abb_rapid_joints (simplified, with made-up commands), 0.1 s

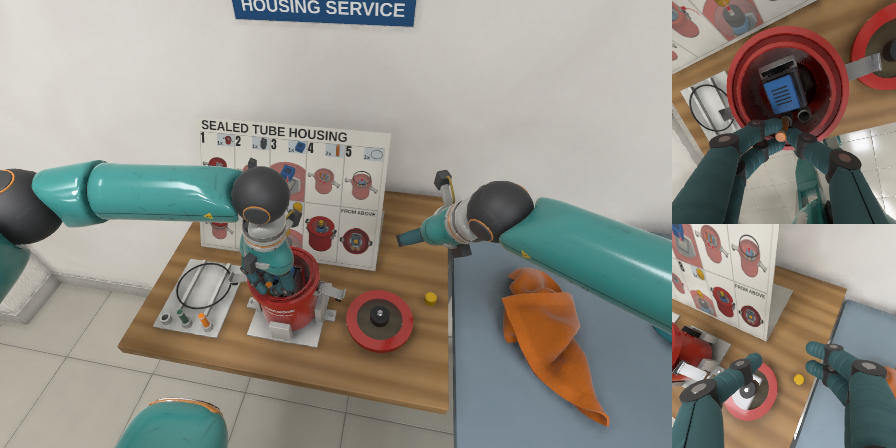R joints 110 91 -102 115 -92 42 -63, 527 -287 192, 53 23 -81, 40 -92 0, 47, tips 0 -33 146, 12 32 146, -12 31 146. L joints 104 28 -75 92 -89 96 -31, 425 -25 147, 7 13 -99, -45 -88 -14, 2, tips 0 11 146, 12 -10 147, -12 -6 147. Torso joints 474. Base. Camera 77 -198 702, 67 10 -74, 12 -99 -3
T_ROB_R: MoveAbsJ [109.9,91.2,-101.9,115.3,-91.9,42.3,-62.6], v10, fine, tool0;
T_ROB_R: g_MoveTo 47.0;
T_ROB_R: Set_thumb [0.0,-32.6,145.6];
T_ROB_R: Set_index [11.5,31.6,146.4];
T_ROB_R: Set_middle [-11.5,31.4,146.3];
T_ROB_L: MoveAbsJ [103.7,27.6,-74.6,92.2,-88.8,96.0,-31.3], v10, fine, tool0;
T_ROB_L: g_MoveTo 1.6;
T_ROB_L: Set_thumb [0.0,10.6,145.8];
T_ROB_L: Set_index [11.5,-10.0,146.8];
T_ROB_L: Set_middle [-11.5,-6.1,146.8];
Set_torso [474.3];
Set_base [0.0,0.0,0.0];

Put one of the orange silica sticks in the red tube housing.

T_ROB_R: g_MoveTo 47.6;
T_ROB_R: Set_thumb [0.0,-32.6,145.7];
T_ROB_R: Set_middle [-11.5,31.6,146.3];
T_ROB_L: MoveAbsJ [103.4,27.7,-74.8,92.2,-89.0,95.8,-31.4], v20, fine, tool0;
T_ROB_L: g_MoveTo 0.0;
T_ROB_L: Set_thumb [0.0,9.6,145.8];
T_ROB_L: Set_index [11.5,-9.0,146.8];
T_ROB_L: Set_middle [-11.5,-6.1,145.8];
Set_base [0.1,-0.1,0.0];
